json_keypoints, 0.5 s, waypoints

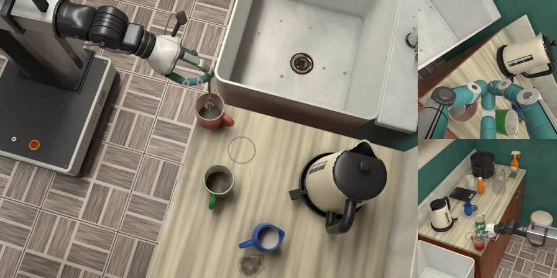R 12 801 207, -4 85 -52, 88 27 38, 0, tips 0 -8 146, 6 5 146, -5 5 146. Camera 378 923 1074, -24 -8 -97, -28 96 -1
{"arm": {"points": [16.4, 698.6, 268.7, 2.9, 798.4, 202.8, 20.6, 803.8, 210.4], "thumb": [0.0, -8.5, 146.5], "index": [6.3, 5.1, 146.4], "middle": [-5.5, 4.7, 145.6]}}

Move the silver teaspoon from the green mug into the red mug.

{"arm": {"points": [16.5, 698.3, 210.6, 3.0, 798.3, 145.0, 20.7, 803.7, 152.6], "thumb": [0.0, 3.3, 139.9], "index": [-4.9, -4.1, 139.0], "middle": [5.8, -3.2, 138.3]}}
